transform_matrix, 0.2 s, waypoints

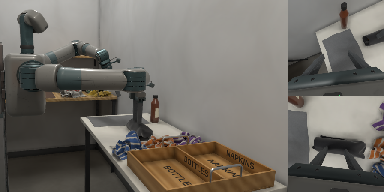R 608 -118 69, 0 0 -100, -8 -100 0, 70. L 592 184 180, 43 0 -90, -24 -97 -11, 100. Base. Camera 32 -1506 445, 40 90 -16, 92 -40 4
right matrix: 0.997 -0.083 -0.002 0.608 -0.083 -0.997 -0.003 -0.118 -0.002 0.003 -1.000 0.069; gripper: 0.070
left matrix: 0.873 -0.237 0.426 0.592 -0.261 -0.965 -0.003 0.184 0.412 -0.109 -0.905 0.180; gripper: 0.100
base: 0.000 0.000 0.000

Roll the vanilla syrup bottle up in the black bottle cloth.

right matrix: 0.996 -0.088 -0.002 0.628 -0.088 -0.996 -0.004 -0.122 -0.002 0.004 -1.000 0.064
left matrix: 0.871 -0.246 0.426 0.593 -0.268 -0.963 -0.007 0.184 0.412 -0.109 -0.905 0.179
base: 0.000 -0.001 0.000
